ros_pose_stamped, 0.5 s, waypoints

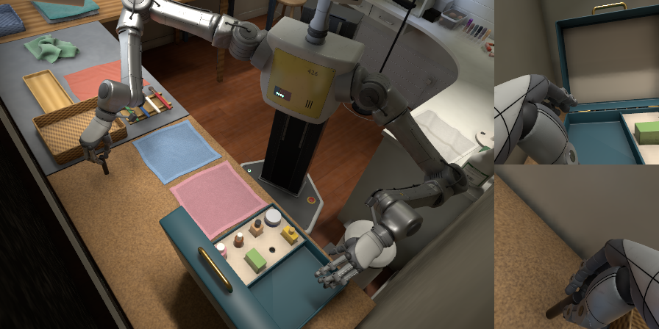R 617 -478 84, 0 0 -100, 99 -16 0, 11, tips 16 35 135, 26 63 135, 7 63 136, -11 43 72. L 615 323 151, 27 -54 -80, -94 5 -34, 104, tips 9 10 133, 25 -112 135, 6 -113 135, -11 -113 131. Base. Camera 1119 235 1016, -61 -23 -76, -46 88 11
right_pose: {position: {x: 0.6173, y: -0.4781, z: 0.0844}, orientation: {x: 0.762, y: 0.648, z: 0.000, w: 0.002}}
right_gripper: {position: 0.0114}
right_thumb: {thumb_x: 0.0160, thumb_y: 0.0353, thumb_z: 0.1346}
right_index: {index_x: 0.0257, index_y: 0.0633, index_z: 0.1354}
right_middle: {middle_x: 0.0069, middle_y: 0.0626, middle_z: 0.1359}
right_ring: {ring_x: -0.0105, ring_y: 0.0433, ring_z: 0.0718}
left_pose: {position: {x: 0.6153, y: 0.3235, z: 0.1513}, orientation: {x: 0.619, y: -0.719, z: 0.307, w: 0.079}}
left_gripper: {position: 0.1037}
left_thumb: {thumb_x: 0.0088, thumb_y: 0.0100, thumb_z: 0.1331}
left_index: {index_x: 0.0249, index_y: -0.1124, index_z: 0.1349}
left_middle: {middle_x: 0.0065, middle_y: -0.1126, middle_z: 0.1353}
left_ring: {ring_x: -0.0113, ring_y: -0.1133, ring_z: 0.1313}
base: {forward: 0.0000, left: 0.0000, turn_left: 0.000}

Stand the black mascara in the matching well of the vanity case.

right_pose: {position: {x: 0.6173, y: -0.4782, z: 0.0842}, orientation: {x: 0.762, y: 0.647, z: 0.000, w: 0.002}}
right_gripper: {position: 0.0000}
right_thumb: {thumb_x: 0.0170, thumb_y: 0.0460, thumb_z: 0.1315}
right_index: {index_x: 0.0247, index_y: 0.0593, index_z: 0.1335}
right_middle: {middle_x: 0.0069, middle_y: 0.0578, middle_z: 0.1338}
right_ring: {ring_x: -0.0105, ring_y: 0.0434, ring_z: 0.0674}
left_pose: {position: {x: 0.6153, y: 0.3233, z: 0.1513}, orientation: {x: 0.619, y: -0.719, z: 0.307, w: 0.079}}
base: {forward: 0.0000, left: 0.0001, turn_left: 0.000}
